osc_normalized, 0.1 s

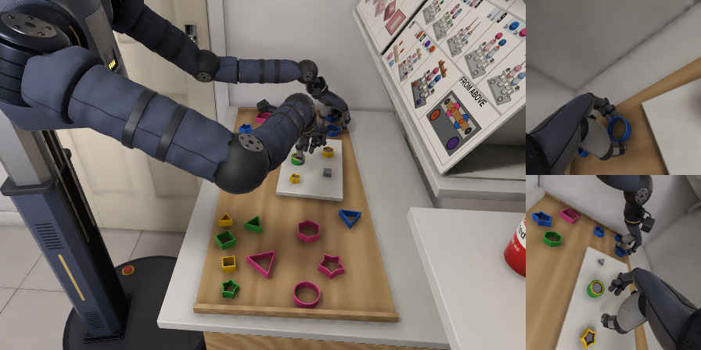R 559 56 83, 1 1 -100, 58 82 2, 43, tips 15 18 125, 24 75 125, 7 75 125, -10 41 63, -22 40 57. L 709 271 30, 0 0 -100, -100 7 0, 45, tips 15 -14 125, 24 -75 125, 6 -72 126, -10 -40 66, -21 -39 59. Base. Camera 336 -756 660, 10 78 -62, 99 -13 0

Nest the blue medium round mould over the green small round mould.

[-0.125, -0.092, 0.002, -0.012, 0.000, 0.080, 0.11, 0.000, 0.000, 0.000, 0.000, 0.000, 0.000, 0.000, 0.000, 0.000, 0.000, 0.000, 0.000, 0.000, 0.000, 0.000, -0.004, -0.006, 0.069, 0.000, 0.000, 0.000, 0.43, 0.000, -0.029, 0.000, -0.006, 0.014, 0.006, 0.001, 0.008, 0.000, 0.000, -0.001, -0.018, -0.004, 0.001, -0.009, 0.000, 0.000, 0.000]
